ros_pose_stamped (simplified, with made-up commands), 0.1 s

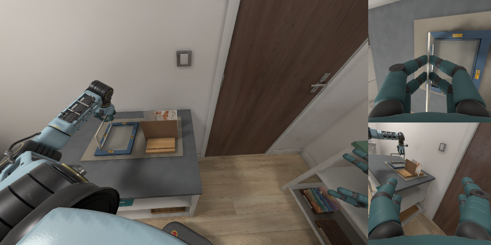R 444 -305 297, 35 94 -7, 91 -32 26, 112, tips 19 -66 131, 19 66 131, -19 66 131, -19 -66 131. L 391 644 160, 2 45 -89, 48 -79 -39, 0, tips 19 5 130, 19 -8 130, -19 -8 130, -19 4 130. Base. Head 26 46. Camera 125 35 642, 63 30 -72, 44 -90 0
right_pose: {position: {x: 0.4440, y: -0.3049, z: 0.2974}, orientation: {x: -0.542, y: -0.492, z: -0.605, w: 0.314}}
right_gripper: {position: 0.1117}
right_thumb: {thumb_x: 0.0186, thumb_y: -0.0658, thumb_z: 0.1312}
right_index: {index_x: 0.0186, index_y: 0.0657, index_z: 0.1312}
right_middle: {middle_x: -0.0186, middle_y: 0.0657, middle_z: 0.1312}
right_ring: {ring_x: -0.0186, ring_y: -0.0657, ring_z: 0.1312}
left_pose: {position: {x: 0.3910, y: 0.6441, z: 0.1601}, orientation: {x: -0.943, y: -0.238, z: -0.067, w: 0.223}}
left_gripper: {position: 0.0000}
left_thumb: {thumb_x: 0.0186, thumb_y: 0.0047, thumb_z: 0.1295}
left_index: {index_x: 0.0186, index_y: -0.0080, index_z: 0.1301}
left_middle: {middle_x: -0.0186, middle_y: -0.0084, middle_z: 0.1303}
left_ring: {ring_x: -0.0186, ring_y: 0.0045, ring_z: 0.1301}
base: {forward: 0.0000, left: 0.0000, turn_left: 0.000}
head: {pan: 0.452, tilt: 0.801}

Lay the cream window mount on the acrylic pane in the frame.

right_pose: {position: {x: 0.4445, y: -0.3049, z: 0.2972}, orientation: {x: -0.542, y: -0.492, z: -0.605, w: 0.313}}
left_pose: {position: {x: 0.3944, y: 0.6460, z: 0.1552}, orientation: {x: -0.944, y: -0.239, z: -0.049, w: 0.222}}
left_thumb: {thumb_x: 0.0186, thumb_y: -0.0114, thumb_z: 0.1205}
left_index: {index_x: 0.0186, index_y: 0.0198, index_z: 0.1113}
left_middle: {middle_x: -0.0186, middle_y: 0.0205, middle_z: 0.1113}
left_ring: {ring_x: -0.0186, ring_y: -0.0226, ring_z: 0.1120}
